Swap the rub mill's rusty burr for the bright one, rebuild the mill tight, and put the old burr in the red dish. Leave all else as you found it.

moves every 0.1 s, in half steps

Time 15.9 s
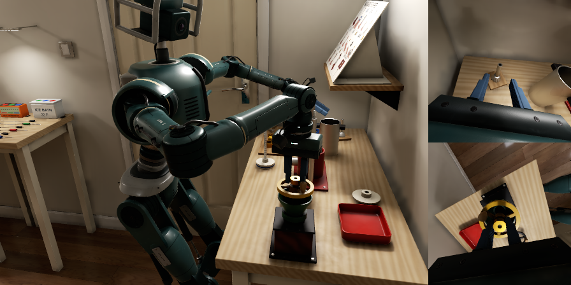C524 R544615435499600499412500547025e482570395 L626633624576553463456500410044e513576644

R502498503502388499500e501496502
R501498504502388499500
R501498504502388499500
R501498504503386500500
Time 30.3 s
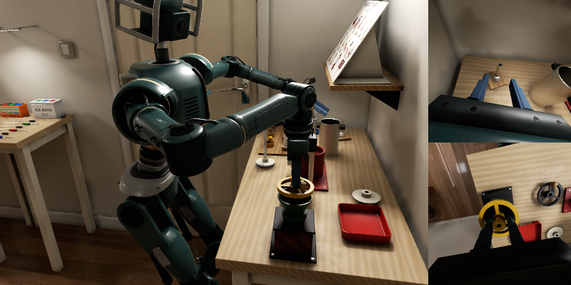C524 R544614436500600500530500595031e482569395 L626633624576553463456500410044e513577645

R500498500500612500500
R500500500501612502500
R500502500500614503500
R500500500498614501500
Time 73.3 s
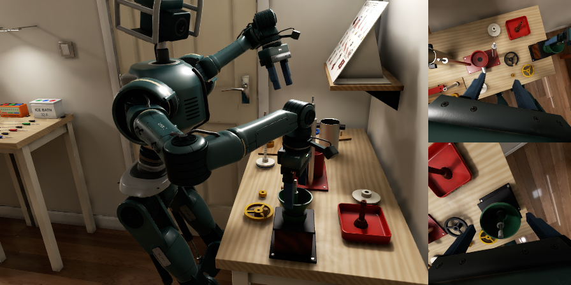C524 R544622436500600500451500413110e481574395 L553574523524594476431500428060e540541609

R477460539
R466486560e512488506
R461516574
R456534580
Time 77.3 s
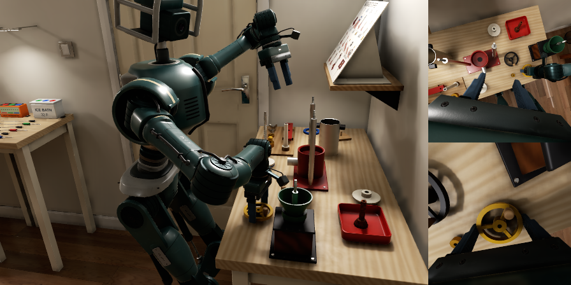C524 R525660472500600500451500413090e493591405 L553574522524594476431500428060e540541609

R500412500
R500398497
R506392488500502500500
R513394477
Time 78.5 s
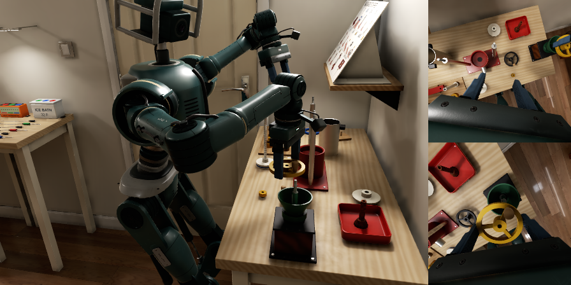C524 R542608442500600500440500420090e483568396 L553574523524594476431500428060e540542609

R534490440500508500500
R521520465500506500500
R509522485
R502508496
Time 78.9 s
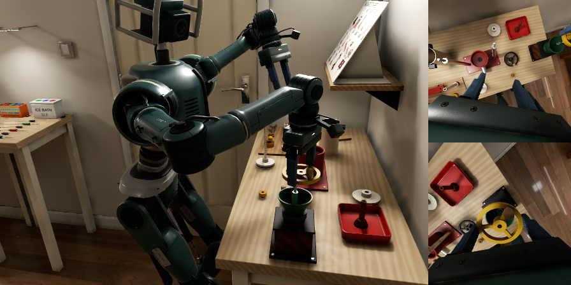C524 R547609432500600501437500423090e482568396 L553574522524594476431500428060e540542609

hold
hold
hold
hold
R490502513
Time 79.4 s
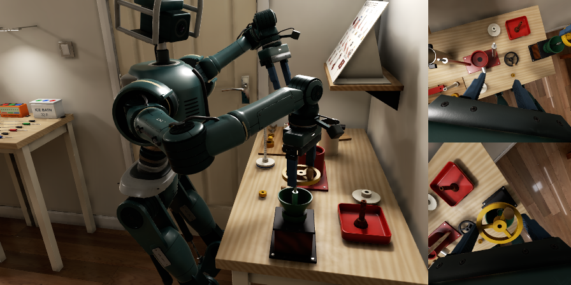C524 R547609432500600500437500423090e482568396 L553574523524594476431500428060e540542609

R482504522
R487506516
R495508507
R500514500
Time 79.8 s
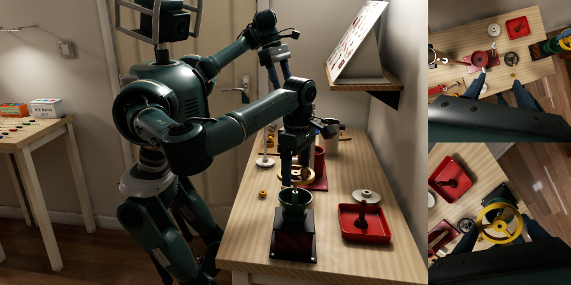C524 R544611436500600500437500423090e482569396 L553574523524594476431500428060e540542609

R500516500
R500510500
hold
hold
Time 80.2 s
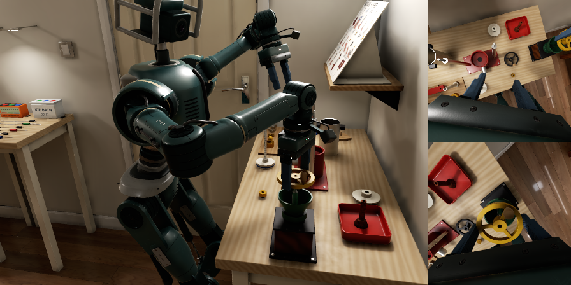C524 R544613435500600500437500423090e482570395 L553574523524594476431500428060e540542609

R500518500
R500534500
R500534500
R500524500
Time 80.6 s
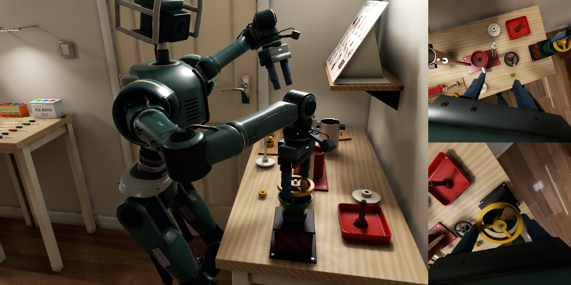C524 R544618435500600500437500423090e481572395 L553574522524594476431500428060e540542609

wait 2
R501502502
hold
R500502500500500500511
hold
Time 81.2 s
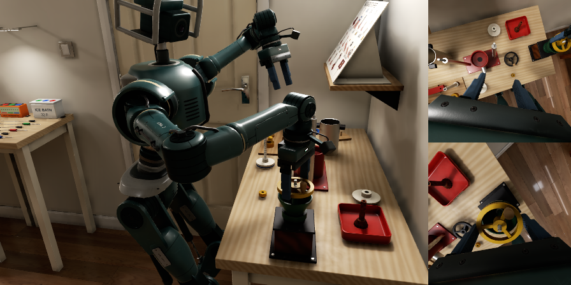C524 R544620435500600500437500423094e481573395 L553574523524594476431500428060e540542609

R500502500
hold
R500498500
R500482500
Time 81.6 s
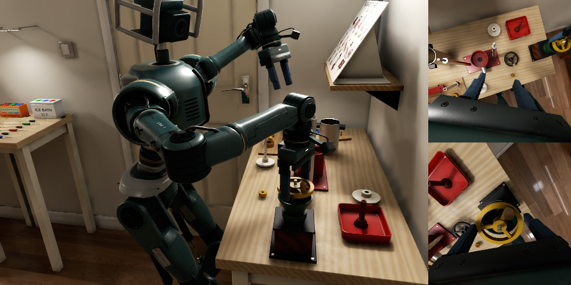C524 R544619435500600500437500423101e481573395 L553574523524594476431500428060e540542609

R500464500
R500446500
R499436506500498500500
R495450532500492500500
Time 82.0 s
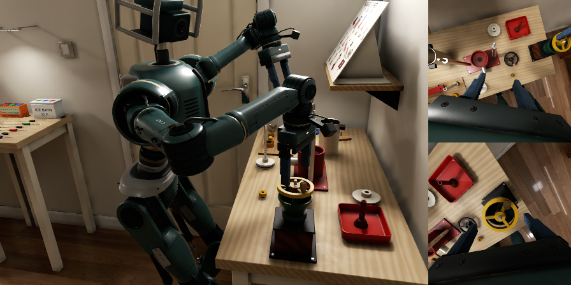C524 R544608437500600500438500422101e482569396 L553574522524594476431500428060e540542609

R489476560498486501460
R485510581498482501460e532492518
R482536590500478500460e539504523
R480548594500478500460
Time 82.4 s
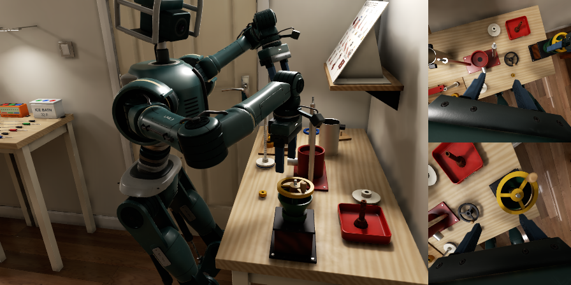C524 R541611454500600500450500414077e489568400 L553574523524594476431500428060e540541609

R480552594500478500460
R483552595500478500500
R483550595503478500500
R482548593503478500500
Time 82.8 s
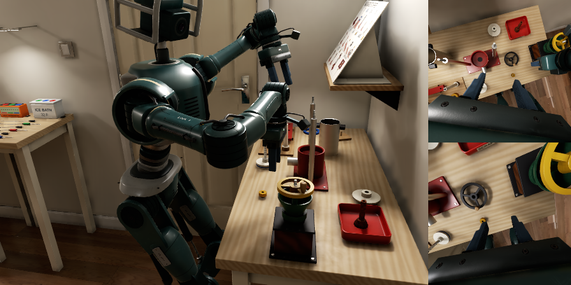C524 R537622475500600500465500406046e500573408 L553574523524594476431500428060e540541609

R482550593500478500500
R484556589500478500500
R486564582502480499500
R488578566502484499500
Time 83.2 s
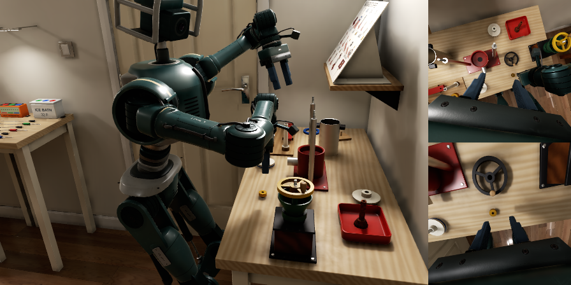C524 R534635494500600500480500402042e511579421 L553574523524594476431500428060e540541609

R490588549500488500500
R494578528
R499558511
R500532503502498499500
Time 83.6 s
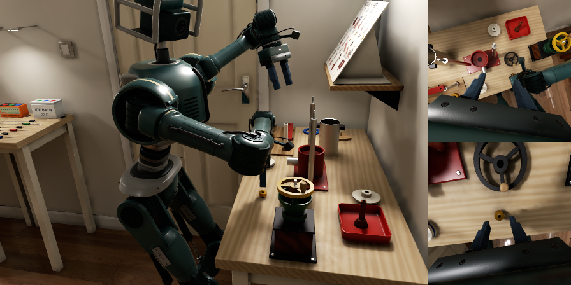C524 R533650499500600499484499401042e514588427 L553574523524594476431500428060e540541609

hold
hold
R502500499
R502504499
R500526500
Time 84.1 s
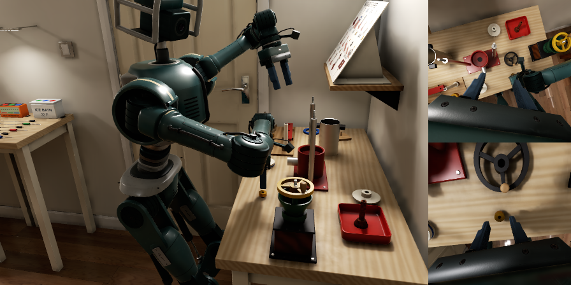C524 R533651499500600500485500401042e513589427 L553574523524594476431500428060e540541609

R500546500501502502500
R501550502
R500542500
R500524500
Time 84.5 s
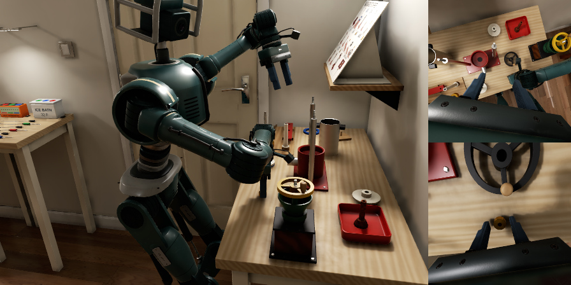C524 R533661499500600500484500401042e512594428 L553574523524594476431500428060e540541609

R500508500
hold
R500500500500500500460
R500500500500500500460
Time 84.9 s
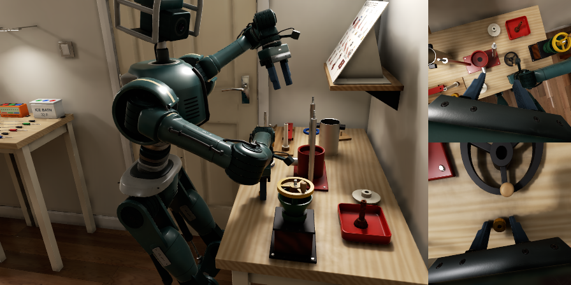C524 R533662499500600500484500401038e512594428 L553574523524594476431500428060e540541609

R500500500500500500460
R500500500500500500467
hold
hold
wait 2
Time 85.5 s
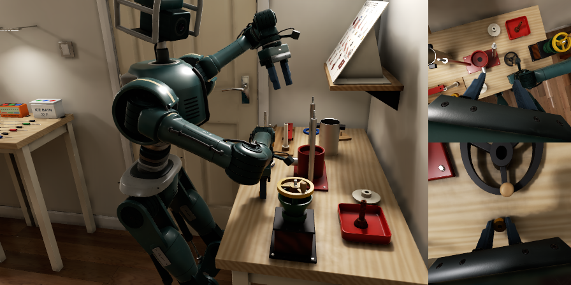C524 R533662499500600500484500401025e512594428 L553574523524594476431500428060e540541609

R500470500
R501440494500498500500
R506422472500494500500
R509418450500492500500
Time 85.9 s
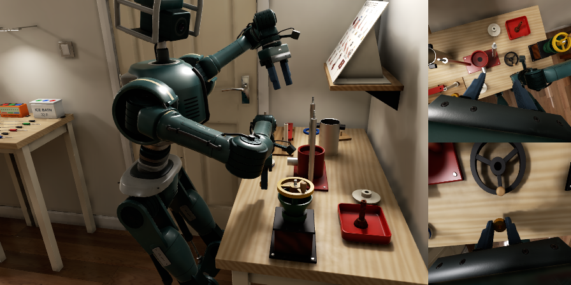C524 R534649495500600500487500401025e512589425 L553574523524594476431500428060e540541609

R512422432500490500500
R515430422500486500500
R517432418498484501500
R517432418497486500500
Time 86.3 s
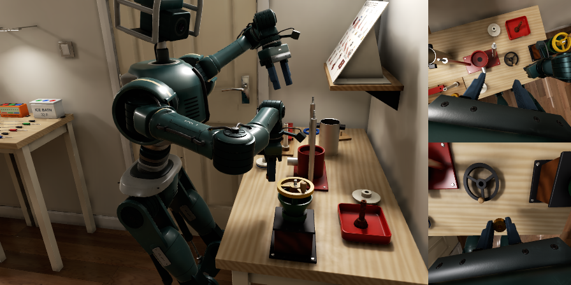C524 R537633478500600500497500400025e504579413 L553574523524594476431500428060e540541609

R515432419499486498500
R514434418500486500500
R516434416498486501500e453464463
R517432418498486501500e457462468
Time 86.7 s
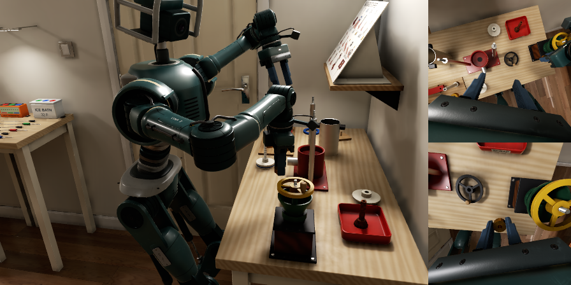C524 R540619460500600500507500400025e494571403 L553574522524594476431500428060e540541609

R517432418500484500500
R517432418500484500500
R517434418499486498500
R515440422499486498500
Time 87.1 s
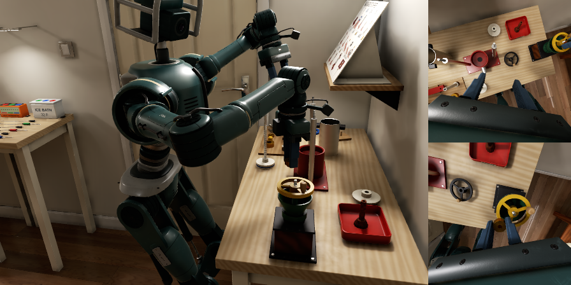C524 R543604443500600501518501402025e486565398 L553574523524594476431500428060e540541609

R511476440498490501500
R507510464498494501500
R505518483
R502508496
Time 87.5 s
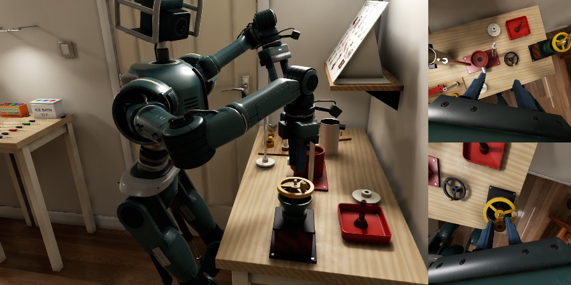C524 R544604435500600500522500403025e483566396 L553574522524594476431500428060e540541609

hold
hold
R500516500
R500530500
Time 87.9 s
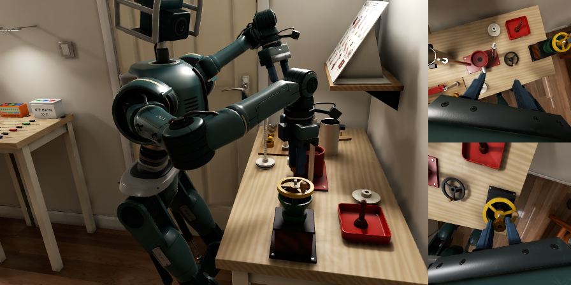C524 R544607436499600500522500403025e483566396 L553574523524594476431500428060e540541609

R500530500
R500522500
R498518501
R500518500
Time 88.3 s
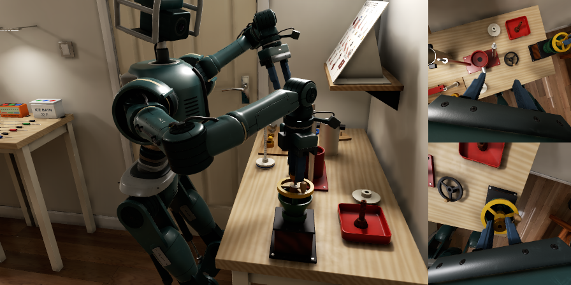C524 R544611436500600500522500403025e482568396 L553574523524594476431500428060e540541609

R500516500
R500514500
R500508500
hold
hold
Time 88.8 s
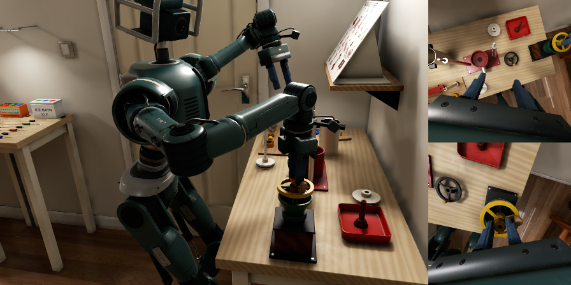C524 R544614436500600500522500403025e482569396 L553574523524594476431500428060e540541609

R500504500500546500500
R500504500500592500500
R500504500500612500500e496494498
R498504501500614500500
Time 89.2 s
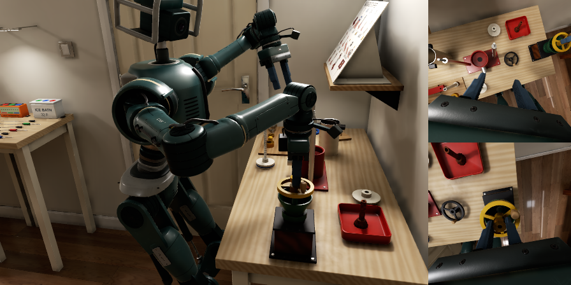C524 R544614435500600500480500402025e482569396 L553574523524594476431500428060e540541609

R500504503501614502500
R500504503501612502500
R500504503500612500500
R501504504500614500500
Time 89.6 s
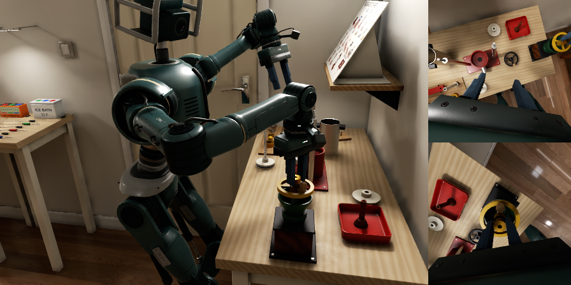C524 R544614435500600500414500449025e482569395 L553574522524594476431500428060e540541609

R501504504501614502500e500496500
R501504504501614502500
R502504503500614500500
R504504505500614500500
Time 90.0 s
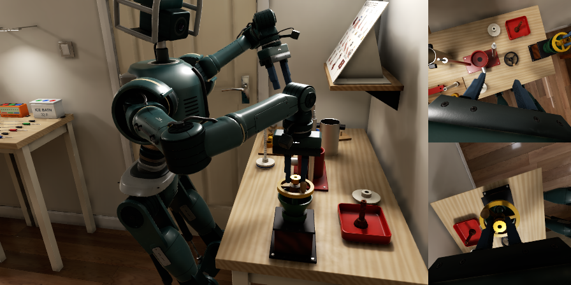C524 R544614435500600500405500531025e481568395 L553574522525594476431500428060e540541609

R504504505502614499500e501492502
R505504503502614499500
R505504503500614500500
R505504503502614499500
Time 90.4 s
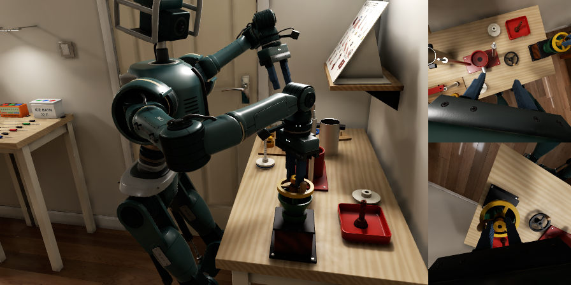C524 R544614435500600499469501595025e481567395 L552574523525594476431500428060e540541609

R507504502502614499500
R507504502500612500500
R506504501502614499500
R506504501502614499500e501494502
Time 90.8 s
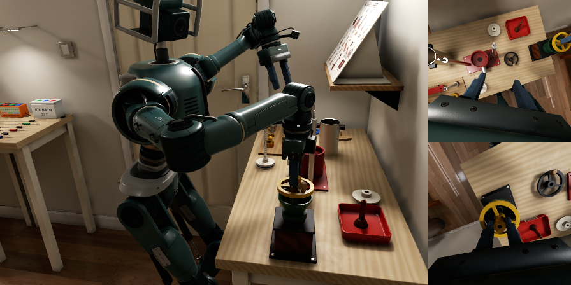C524 R544614436500600500549500587025e481567395 L552574523525594476431500428060e540541609

R506504501500614500500
R504504499500614500500
R504504499500614500500
R504504499500614500500
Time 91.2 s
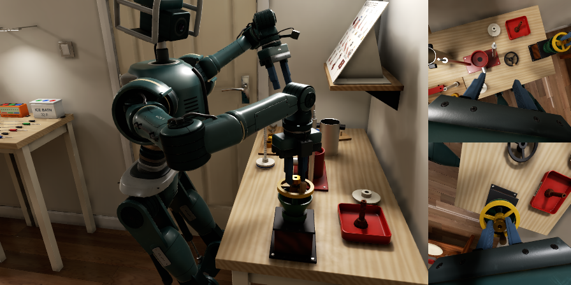C524 R544614436500600500598500522025e481566395 L553574523524594476431500428060e540541609

R504504499500614500500e500496500
R503504498500606500500
R502504499500568500500
R502504499500526500500
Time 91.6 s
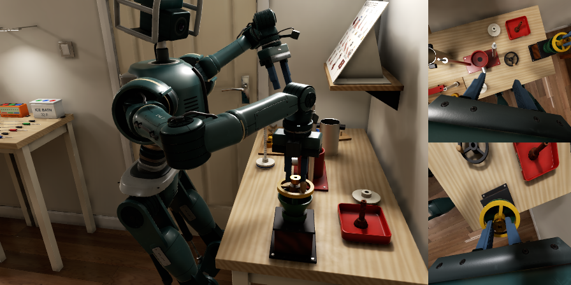C524 R544614436500600500589500454025e481566396 L553574523524594476431500428060e540541609

hold
hold
R500502500500484500510
R500502500500464500506
